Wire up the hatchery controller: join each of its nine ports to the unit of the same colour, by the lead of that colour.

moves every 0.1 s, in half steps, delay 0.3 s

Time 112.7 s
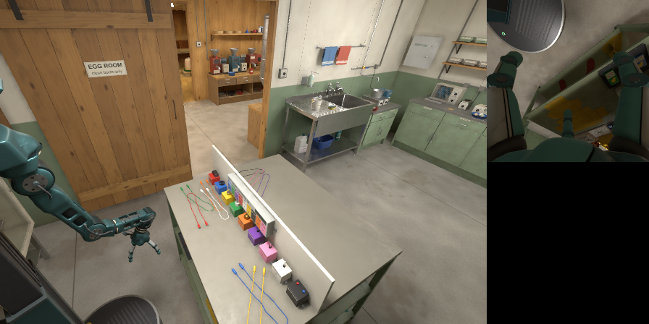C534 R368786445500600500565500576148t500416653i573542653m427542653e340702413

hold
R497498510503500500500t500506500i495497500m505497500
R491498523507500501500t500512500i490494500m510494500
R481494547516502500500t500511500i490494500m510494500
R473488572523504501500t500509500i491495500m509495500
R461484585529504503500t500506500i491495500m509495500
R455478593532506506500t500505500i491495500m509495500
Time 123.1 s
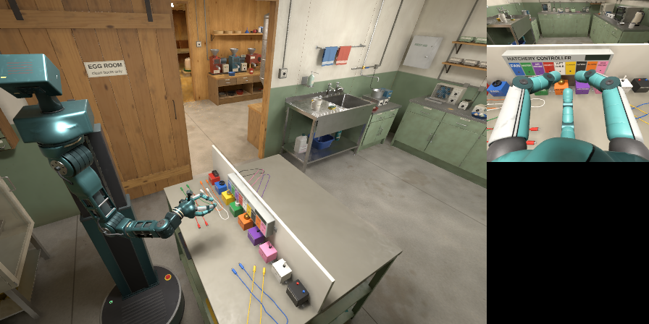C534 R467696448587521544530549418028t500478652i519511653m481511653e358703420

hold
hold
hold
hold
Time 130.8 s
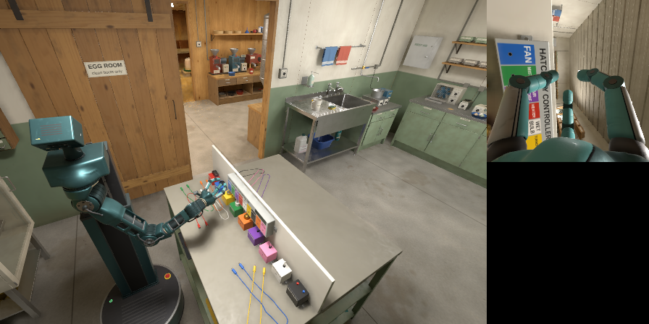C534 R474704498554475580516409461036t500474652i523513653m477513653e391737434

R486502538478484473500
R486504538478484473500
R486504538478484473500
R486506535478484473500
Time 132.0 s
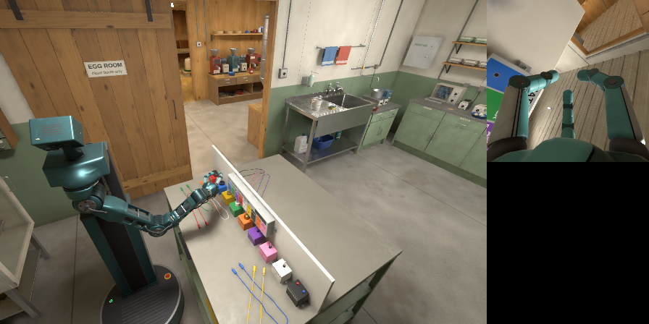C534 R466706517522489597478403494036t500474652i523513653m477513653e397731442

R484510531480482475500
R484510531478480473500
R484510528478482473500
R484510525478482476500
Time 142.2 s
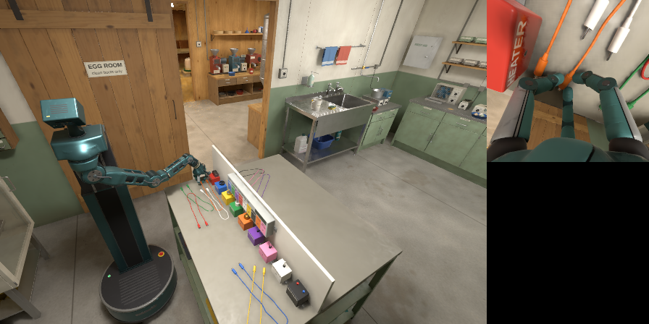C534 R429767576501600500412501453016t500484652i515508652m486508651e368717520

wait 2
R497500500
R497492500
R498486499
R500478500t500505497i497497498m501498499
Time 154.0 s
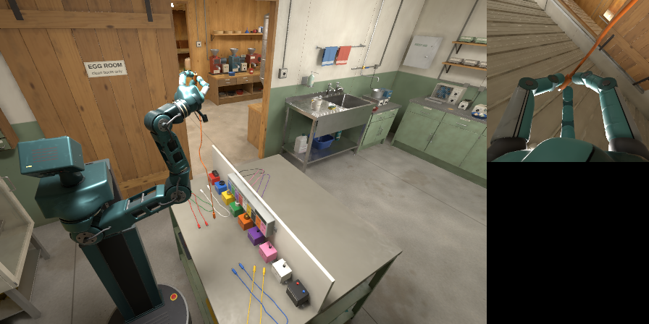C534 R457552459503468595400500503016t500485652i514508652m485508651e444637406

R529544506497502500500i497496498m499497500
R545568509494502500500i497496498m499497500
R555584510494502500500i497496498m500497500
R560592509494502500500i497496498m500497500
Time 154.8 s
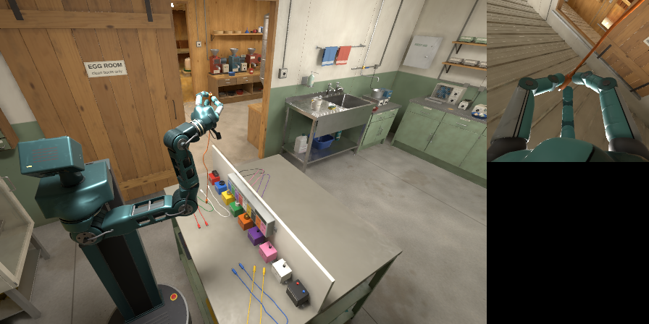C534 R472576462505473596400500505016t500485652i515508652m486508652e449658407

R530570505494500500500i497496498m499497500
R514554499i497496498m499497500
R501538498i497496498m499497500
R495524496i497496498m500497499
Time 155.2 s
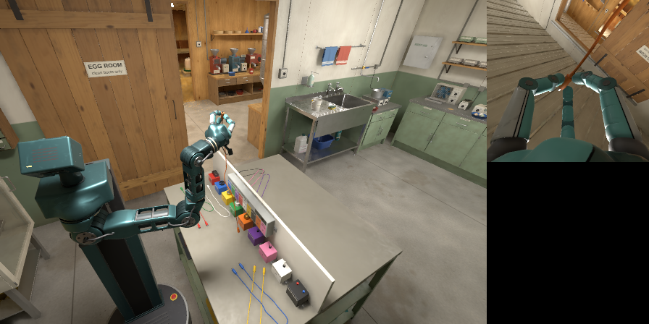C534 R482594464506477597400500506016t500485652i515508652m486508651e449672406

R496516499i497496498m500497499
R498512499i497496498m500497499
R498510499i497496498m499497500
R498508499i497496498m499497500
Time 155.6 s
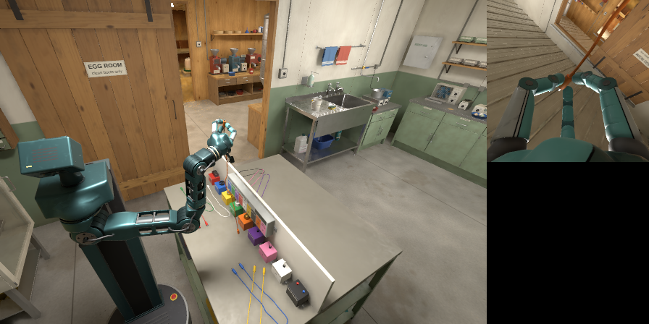C534 R482600463506477597400500506016t500485652i515508652m486508651e448678405

R498508499i497496498m500497500
R497506497i497496498m500497499
R497506497i497496498m500497499
R498508499i497496498m500497499
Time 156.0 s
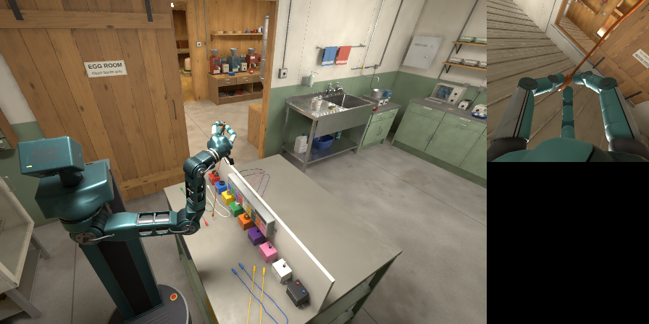C534 R482602463506477597400500506016t500485652i515508652m485508651e448680405

R497508500i497496498m499497500
R497508500i497496498m499497500
R497510500i497496498m499497500
R497510497i497496498m500497500
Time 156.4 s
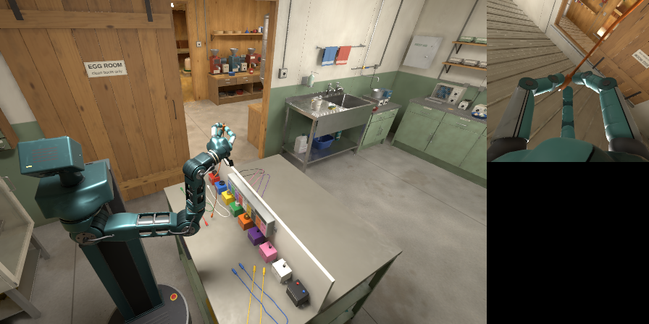C534 R481604463506477597400500506016t500485652i515508652m486508651e448681405

R490514494497498500500i497496498m500497499
R476524488493494499500i497496498m500497499
R462534480490490499500i497496498m500497499
R450546473484488500500i497496498m499497500
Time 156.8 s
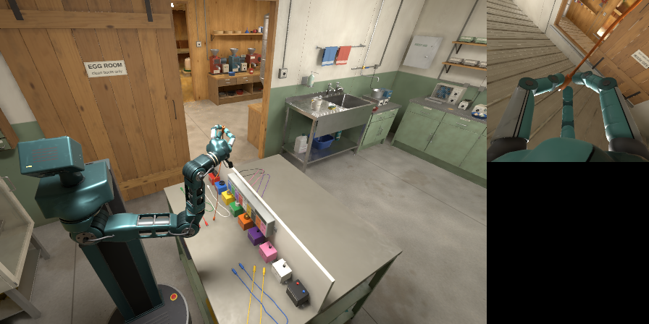C534 R480606463506478597400500506016t500485652i515508652m486508651e448684405

R442552469482486500500i497495498m500497500
R437556470480482499500t500507497i496495497m501496499
R435556468480482499500t500508497i495494497m502495499
R436558467480482499500i495494497m502495499
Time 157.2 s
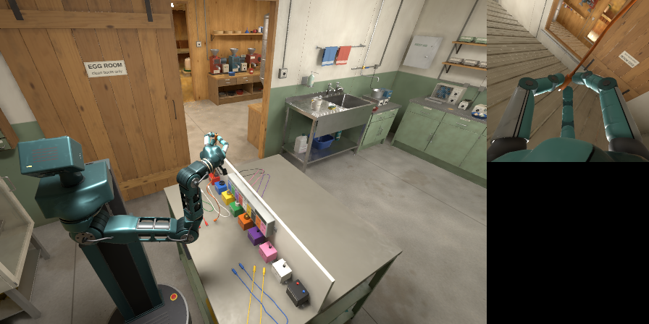C534 R470615457498488599400500498016t500485652i515508652m485508651e448688399

R438558465481482497500t501507497i495494497m502495499
R442558463484482497500i495494497m501496498
R444560460490480499500i495494497m501496498
R450564457494480500500i495494497m501496498
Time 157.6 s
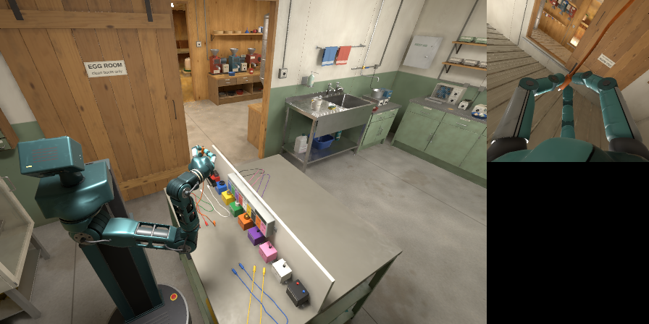C534 R456628450486502599401501486015t500485652i514508651m486508652e447693390

R454564453497480500500i495494497m501496499
R456564452498480499500i495494497m501496499
R458566454500480500500i495494497m501496499
R462566452500484500500i495494497m501496499
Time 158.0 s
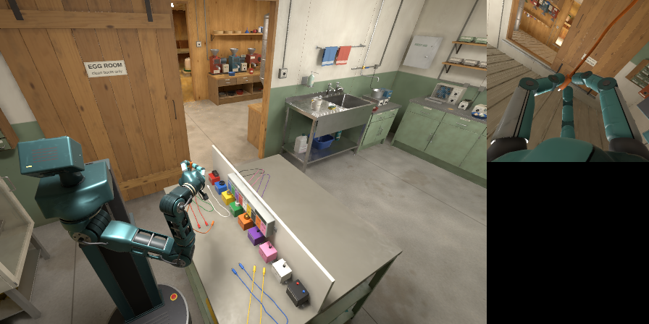C534 R445642441472507596404500472015t500485652i514508651m486508651e442704381

R471556460500488500500i496494497m501496499
R485530477i496494497m501496499
Rt501506497i497495498m500496500
R502500501i497496499m499497500
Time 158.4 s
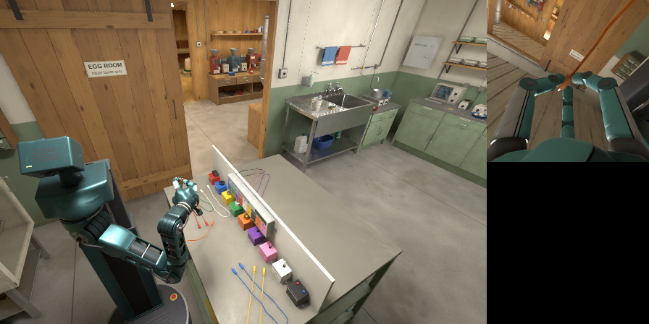C534 R437655431462507592408500462015t500485652i514508651m486508651e433717373

Ri498496499m499497500
Ri497496498m500497499
Ri497496498m500497499
R501510493500502500500i497496498m500497499
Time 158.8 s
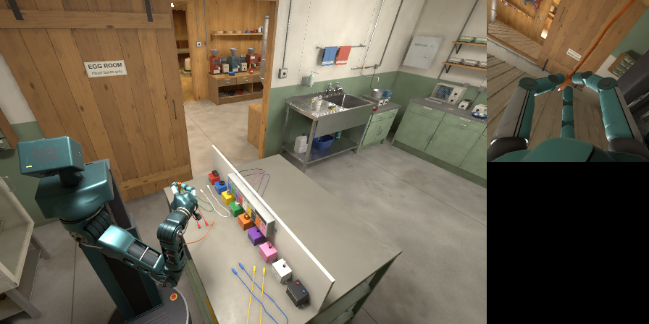C534 R437656431461507592408500461016t500485652i515508652m486508652e433718373

R506538474500506500500i497496498m499497500
R512564458500512500500i497496498m499497500
R522572450500518500500i497496498m500497500
R526572451498520499500i497496498m500497499
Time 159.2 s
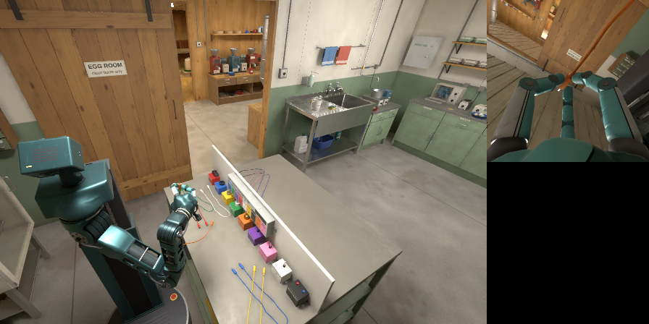C534 R437660428463507593407500463016t500485652i515508652m486508651e430721371

R531572458496520499500i497496498m500497499
R534570469492520501500i497496498m500497499
R539564486483518499500i497496498m500497500
R543558502476516498500i497496498m500497500
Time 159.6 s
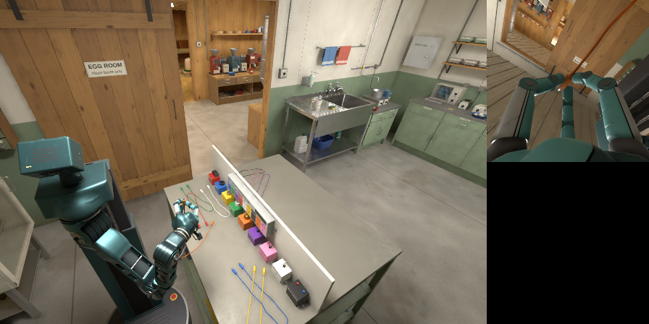C534 R443675418476508597403500476016t500485652i515508652m486508651e417732367

R547552516470516498500t500507497i496495498m501497500
R549550523466516497500i496494498m501496499
R549550526463514497500t500508496i495494497m502495498
R548550527464514499500i495494497m502495498
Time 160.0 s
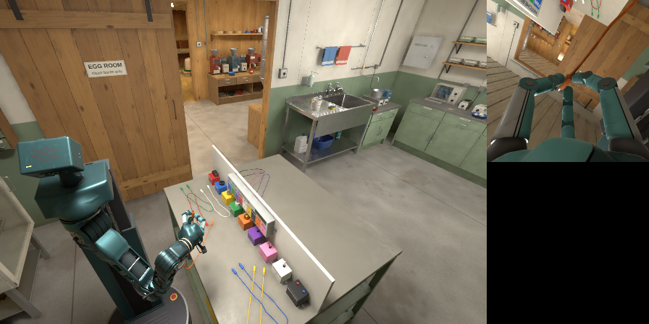C534 R452688418488523597401498488016t500485652i514508652m486508652e415734370

R548550527464516499500i495494497m502496499
R546550526464516499500t500507497i495494497m501496499
R544548522466516500500i495494497m501496499
R541548519468520504500i495494497m501496499
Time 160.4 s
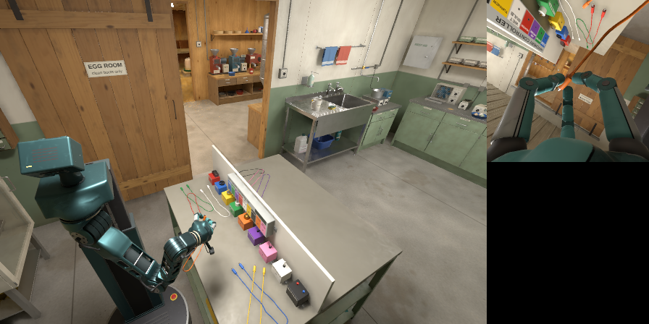C534 R463700423498547588400498499015t500485652i514508652m486508651e419732377

R532548514472524508500i495494497m501496499
R526548509474526512500i495494497m501496499
R523546507476526513500i496494497m501496499
R522546505477526515500i496494497m500496499
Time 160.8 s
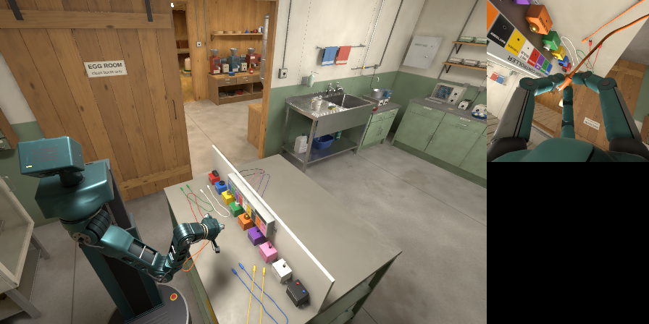C534 R472711427508566574401497513015t500485652i514508652m486508652e421731387

R522546505477528515500t500506497i497495497m500497499
R522548505477528515500i497496498m500497499
R523546507476528513500t500507497i496495498m501496499
R525546505476526513500i497495498m500497499
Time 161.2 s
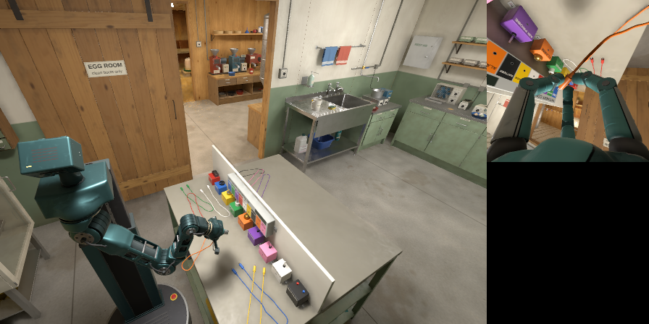C534 R477721428513579560406490533015t500485652i514508652m486508652e421731395

R525546505477526515500i496495498m501496499
R522548505477528515500t500506497i497495498m500497499
R522548505476528513500i497495498m500497500
R523546507477528512500t500507497i496495497m501496499
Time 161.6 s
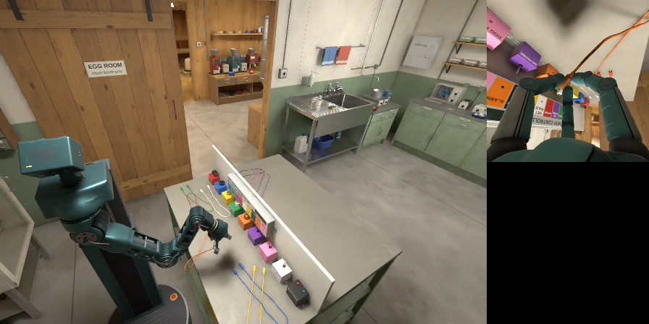C534 R482732429514589543416488552015t500485652i514508652m486508651e420730402

R523546507478526513500t500506497i497496498m499497500
R525548505477526515500i497496498m499497499
R525548505477526515500i497495498m500497499
R523546507478526513500t500507497i496495498m501496499
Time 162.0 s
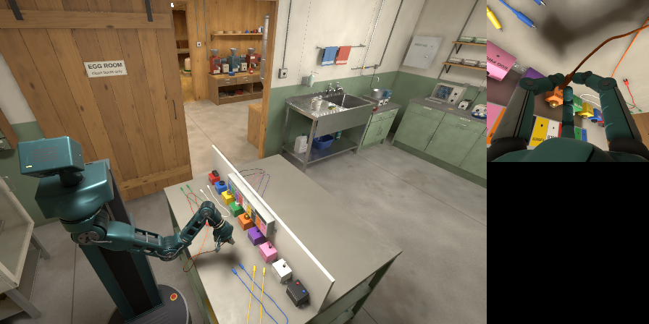C534 R487742430511596525429490570015t500485652i514508652m486508652e421728409

R522542505480524512500t500508497i495494497m502496499
R517536504482520511500i495494497m502495499
R513526503486516507500i495494497m502495499
R509518502490510505500t500506497i496495497m500496499
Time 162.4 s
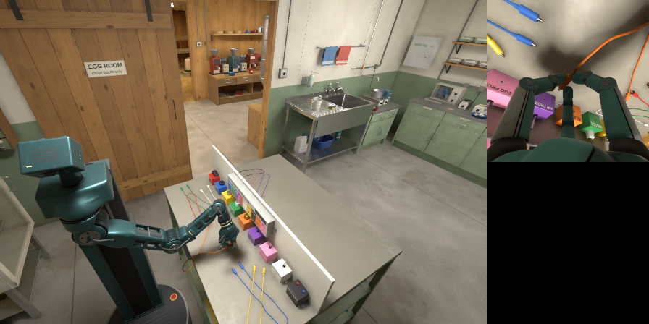C534 R492752431504600507444496583015t500485652i514508652m486508651e425721415

Rt500505497i497496498m499497499
Ri497496498m499497499
Rt500506497i498496498m499497500
Ri498496498m499497500
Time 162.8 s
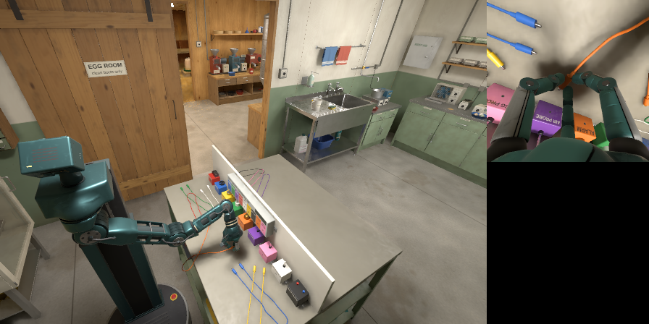C534 R494756431500600500451500587015t500485652i514508652m486508651e428716418

Ri497496498m500497499
Ri497496498m500497499
Ri497496499m500497500
Ri497496498m499497500
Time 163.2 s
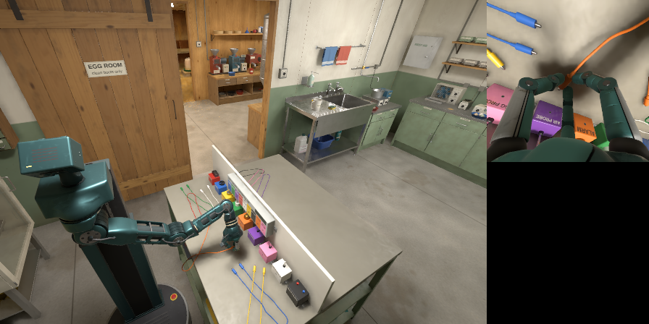C534 R493756431500600500451500587016t500485652i514508651m485508652e428716418

R504504501i497496499m500497500
R513512506i497496498m500497499
R524520512i497496498m500497499
R531526519i497496498m500497499
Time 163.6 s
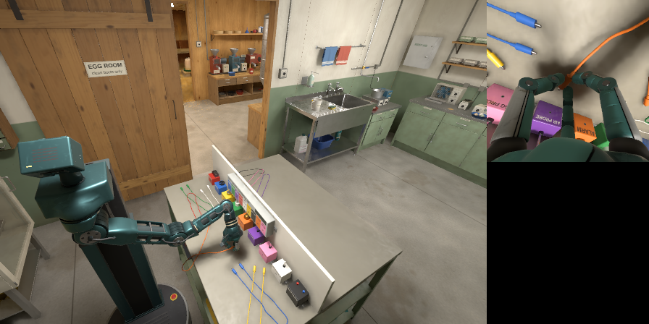C534 R494757431500600500451500587016t500485652i514508652m485508652e428716418

R533530520i497495498m500497500
R527528515501502498500t500507497i496495498m501496500
R518526510t500508497i495494497m502496499
R509522505i496495498m501496499
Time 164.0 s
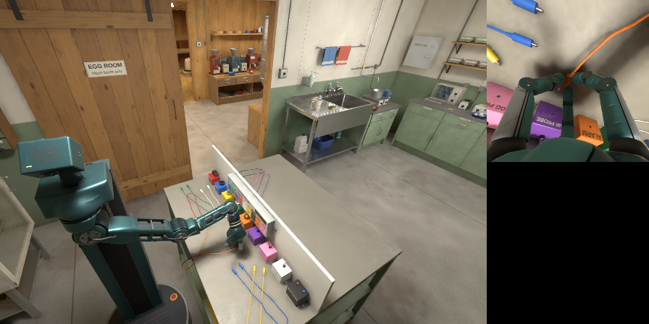C534 R499761434499600500451500587016t500485652i514508652m486508651e431711419

R503516503t500504498i498497498m500498499
R500508500t500501500i500499500m500499500
Rt500499500i501500500m499501500
R500502500t500498499i501501500m498501500
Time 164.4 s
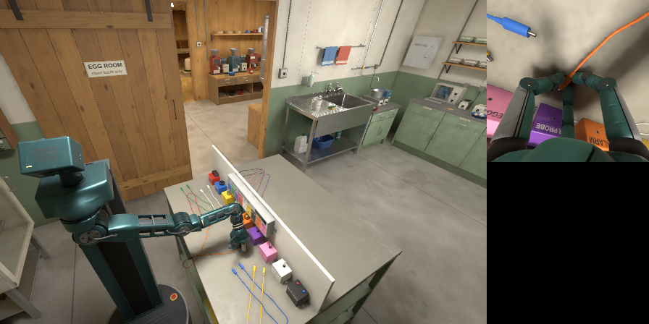C534 R502766436500600500452500588015t500485652i514508652m486508652e435703421

Rt500498499i502501500m497502500
Rt500497500i503502500
Rt500492500i507504500m494504500
Rt500491501i508505501m495503501
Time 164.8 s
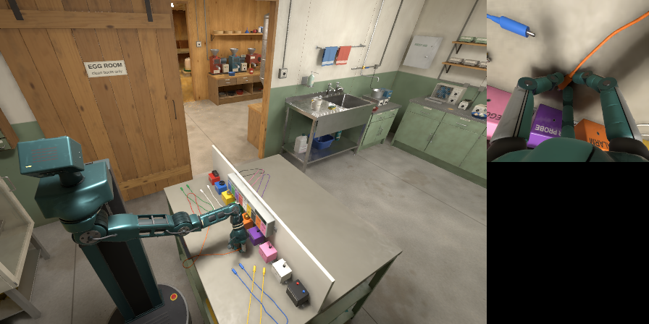C534 R502767436500600500452500588019t500483652i516509652m484509651e435703421

Rt500491501i506503501
Rt500494501
hold
Ri501500500
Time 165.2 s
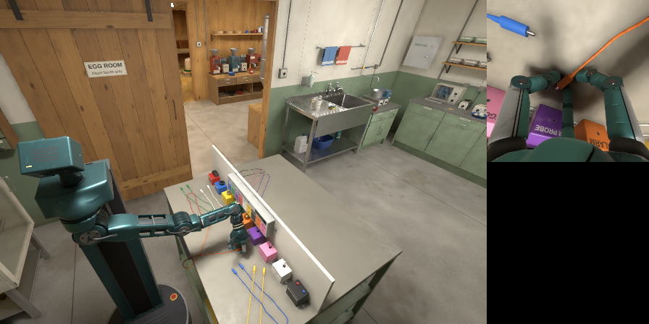C534 R502767436500600500452500588033t500475652i522513652m479512652e435703421

Rt500502499i497498499m503498499
Rt500507498i493496497m507496497
Rt500508498i492495497m508495497
hold
